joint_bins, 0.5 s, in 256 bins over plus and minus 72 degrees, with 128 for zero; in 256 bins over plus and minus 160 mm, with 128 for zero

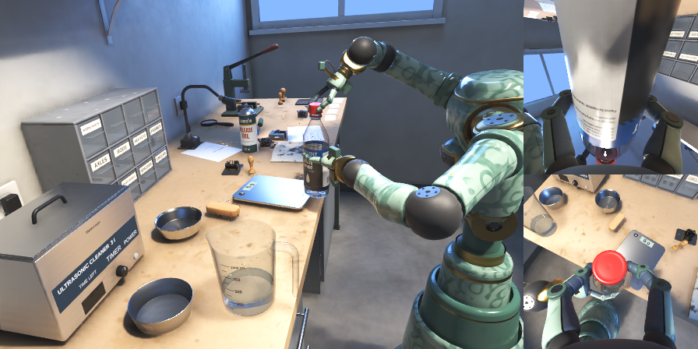R joints 121 25 -85 106 79 -73 147, 437 41 279, 63 33 -71, 49 -87 2, 29, tips 0 -21 96, 0 19 96. L joints 78 59 -88 125 -34 -17 20, 439 40 157, 65 -76 0, 76 65 0, 55, tips 0 33 96, 0 -33 97. Torso joints 335. Camera 312 976 519, 26 -88 -41, -96 -25 -7

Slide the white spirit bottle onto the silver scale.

129 124 129 119 139 122 113 123 128 113 131 128 147 132 128 128 128 128 128 128 128 123 128 128 128 128 128 128 128
